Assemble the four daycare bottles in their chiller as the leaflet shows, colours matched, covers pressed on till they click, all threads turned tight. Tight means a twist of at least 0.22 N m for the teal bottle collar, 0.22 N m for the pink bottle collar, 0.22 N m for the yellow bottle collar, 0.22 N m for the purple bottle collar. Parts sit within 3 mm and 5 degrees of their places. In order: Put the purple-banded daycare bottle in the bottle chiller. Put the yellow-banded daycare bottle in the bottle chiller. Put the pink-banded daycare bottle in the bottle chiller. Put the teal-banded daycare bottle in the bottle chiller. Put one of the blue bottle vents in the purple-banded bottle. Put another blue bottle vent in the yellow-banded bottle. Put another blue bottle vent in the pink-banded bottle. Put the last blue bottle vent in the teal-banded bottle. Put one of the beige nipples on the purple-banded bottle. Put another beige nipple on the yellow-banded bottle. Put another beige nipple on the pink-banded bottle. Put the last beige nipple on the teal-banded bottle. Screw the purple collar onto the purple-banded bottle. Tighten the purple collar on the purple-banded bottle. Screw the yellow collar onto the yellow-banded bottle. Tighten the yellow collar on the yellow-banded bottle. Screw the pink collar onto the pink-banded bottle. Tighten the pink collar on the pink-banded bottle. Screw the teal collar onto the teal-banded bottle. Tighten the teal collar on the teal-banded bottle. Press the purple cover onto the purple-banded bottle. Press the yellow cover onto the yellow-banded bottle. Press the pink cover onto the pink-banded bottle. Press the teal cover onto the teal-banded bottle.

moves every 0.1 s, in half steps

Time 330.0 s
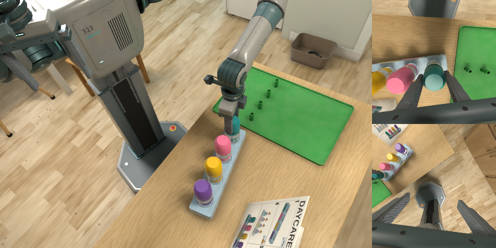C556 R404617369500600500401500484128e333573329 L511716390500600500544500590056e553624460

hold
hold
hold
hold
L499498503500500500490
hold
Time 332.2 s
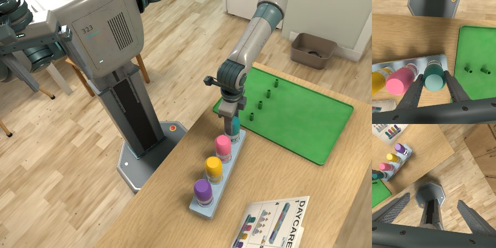C556 R404618368500600500401500484128e333573329 L511717390500600500544500590055e553624459

hold
hold
hold
hold
L501506502
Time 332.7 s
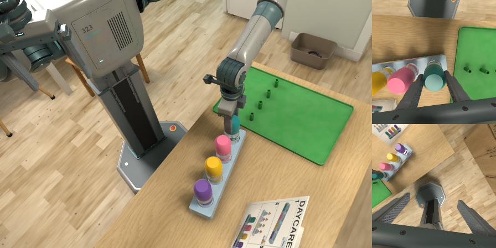C556 R404617369500600500401500484128e333572329 L511716390500600500544500590055e553623460

L501510502
L499510503
L499506503500500500514
hold
hold
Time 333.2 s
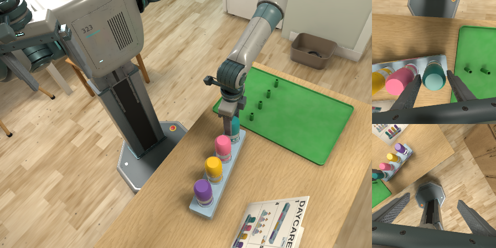C556 R404617369500600500401500484128e333572329 L511717390500600500544500590069e553624459

hold
L498496501
L498476501
L498452501
L497418504
L494392505
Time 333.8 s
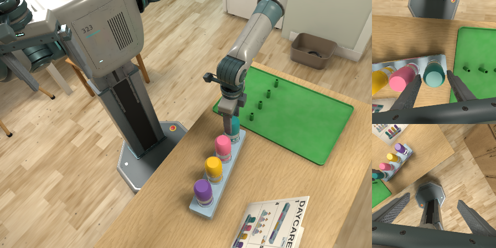C556 R404617369500600500401500484128e333572329 L511712390500600500544500590069e553621460

L481378515e496428514
L465378523
L444390539
L429408549
L429428549
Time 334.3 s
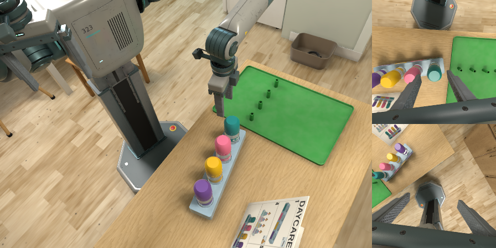C556 R404617369500600500401500484128e333572329 L504690394500600500544500590069e552608463

L441448542
L461468529
hold
hold
hold
